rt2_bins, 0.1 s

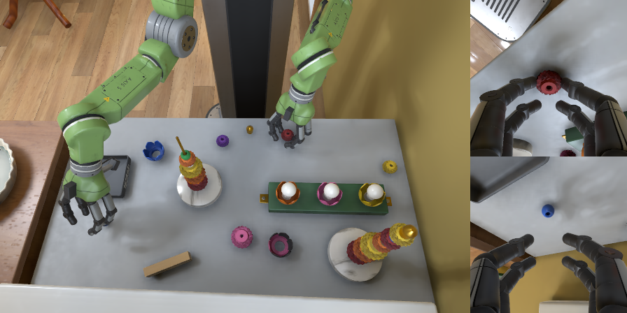R 477 -487 77, 49 -35 -80, 58 82 0, 38, tips 18 -27 146, 18 27 147, -18 27 147, -18 -27 147. L 317 29 23, 18 -19 -97, 74 68 0, 29, tips 18 22 147, 18 -23 148, -18 -18 146, -18 18 146. Base. Camera 697 -135 753, -43 2 -90, 16 99 -5

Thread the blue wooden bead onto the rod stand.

0 128 128 128 128 128 128 178 128 128 128 128 128 128 128 128 128 128 128 128 128 128 131 128 128 127 231 128 126 127 128 130 127 128 131 127 128 125 127 128 128 128
